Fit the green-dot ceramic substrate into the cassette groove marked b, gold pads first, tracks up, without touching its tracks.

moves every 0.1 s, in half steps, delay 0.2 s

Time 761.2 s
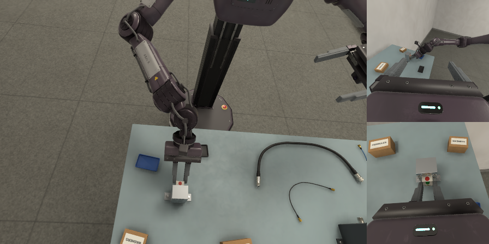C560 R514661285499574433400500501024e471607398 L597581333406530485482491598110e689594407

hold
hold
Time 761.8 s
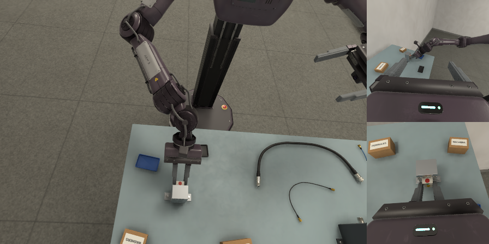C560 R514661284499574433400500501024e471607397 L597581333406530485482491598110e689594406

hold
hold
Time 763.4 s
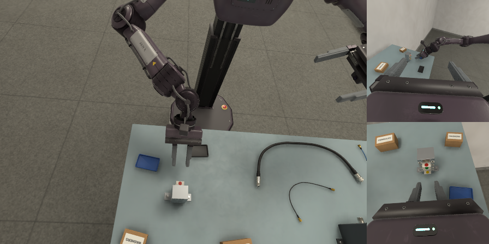C560 R514656298499574433400500501033e464607406 L597581333406530485482491598110e689594406

hold
hold
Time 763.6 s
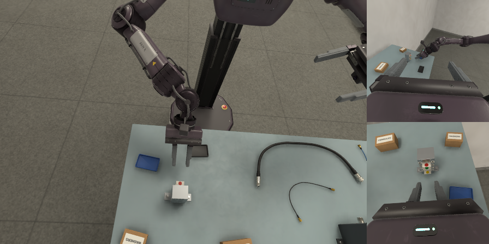C560 R514656298499574433400500501033e464607406 L597581333406530485482491598110e689594406

hold
hold
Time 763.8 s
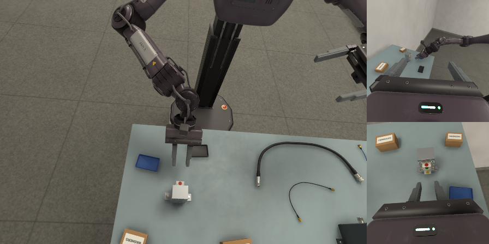C560 R514656298499574433400500501033e464607406 L597581333406530485482491598110e689594406

hold
hold
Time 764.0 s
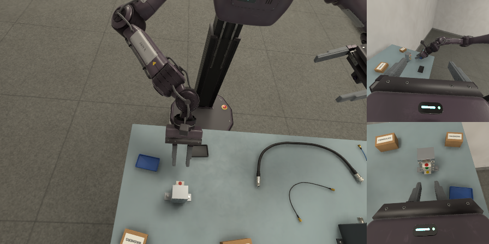C560 R514656298499574433400500501033e464607406 L597581333406530485481491598110e689594406

done
